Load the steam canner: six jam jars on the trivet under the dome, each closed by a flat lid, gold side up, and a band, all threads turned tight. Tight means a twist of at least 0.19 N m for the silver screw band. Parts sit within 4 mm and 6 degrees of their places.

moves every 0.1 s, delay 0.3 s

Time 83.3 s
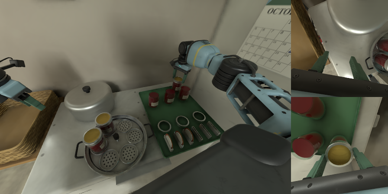C542 R557601406500600500457500590071e574545330 L389576320505598517595500469058e378519235

R499506499499558500500
R499506499499558500500
R499506499499558501500
R499506500499558501500
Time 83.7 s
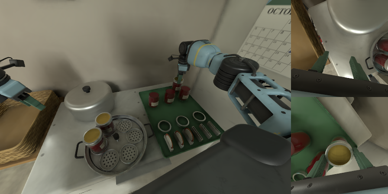C542 R558602406500600500541500591071e575545330 L389576320505598517595500469058e378519235

R499506500499558501500e499499500
R499506500499558501500e499498499
R499505500499558501500
R499505500500558501500
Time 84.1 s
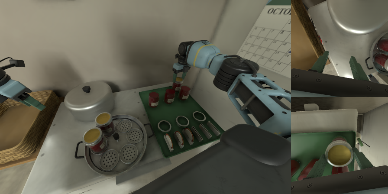C542 R557602405501600500596499527071e575545330 L389576320505598517595500469058e378519235

R499506500500558501500
R499506500500558501500
R499506501500558501500
R500506501500558501500e500500500
